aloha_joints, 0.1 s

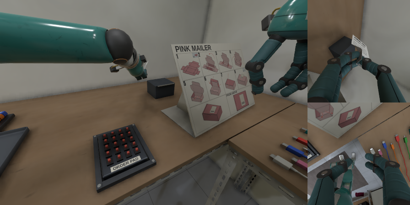R joints 72 67 -54 110 -90 98 -32, 424 -240 191, 1 -1 -100, 0 -100 1, 30, tips 0 -24 146, 12 23 147, -12 23 147. L joints 72 33 -68 79 11 -52 -86, 705 52 164, 90 -13 -42, 44 24 87, 0, tips 0 4 143, 12 -6 146, -12 -4 145. Torso joints 489. Base. Head 0 28. Camera 199 0 275, 88 0 -47, 0 -100 0
[1.259, 0.571, -1.184, 1.375, 0.186, -0.909, -1.498, 0.00, 0.000, 0.004, 0.143, 0.012, -0.006, 0.146, -0.012, -0.004, 0.145, 1.261, 1.161, -0.935, 1.923, -1.570, 1.703, -0.551, 0.24, 0.000, -0.024, 0.146, 0.012, 0.023, 0.147, -0.012, 0.023, 0.147, 0.489, 0.000, 0.000, 0.000, 0.001, 0.489]

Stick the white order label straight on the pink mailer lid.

[1.258, 0.574, -1.183, 1.379, 0.185, -0.909, -1.497, 0.00, 0.000, -0.001, 0.141, 0.012, 0.001, 0.144, -0.012, 0.001, 0.143, 1.262, 1.160, -0.935, 1.925, -1.571, 1.704, -0.548, 0.24, 0.000, -0.024, 0.146, 0.012, 0.023, 0.147, -0.012, 0.023, 0.147, 0.489, -0.009, 0.021, 0.020, 0.002, 0.489]
